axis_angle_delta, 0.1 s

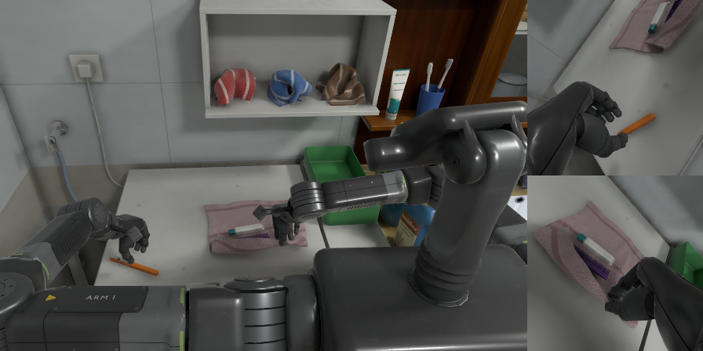R 435 139 63, -4 -1 -100, 97 24 -4, 0, tips 15 38 126, 20 51 126, 4 51 126, -12 47 121, -28 49 109. L 395 499 62, 0 0 -100, -92 39 0, 26, tips 15 -26 124, 21 -67 126, 4 -67 125, -13 -67 121, -27 -70 109. Base. Camera -301 249 786, 81 -7 -58, -6 -100 3

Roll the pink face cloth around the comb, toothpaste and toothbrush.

right position: -1.5 -0.3 -1.1; rotation: 0.18 -0.98 -0.03 3.6; thumb: 0.2 2.3 -0.8; index: 0.0 -1.3 -0.5; middle: 0.1 -0.6 -0.4; ring: 0.0 0.0 0.0; little: 0.0 0.0 0.0
left position: 0.0 0.0 0.0; gripper: 2.6; thumb: 0.0 0.0 0.0; index: 0.0 0.0 0.0; middle: 0.0 -0.1 0.1; ring: 0.0 0.0 0.0; little: 0.0 0.0 0.0
base: 0.0 0.0 0.0
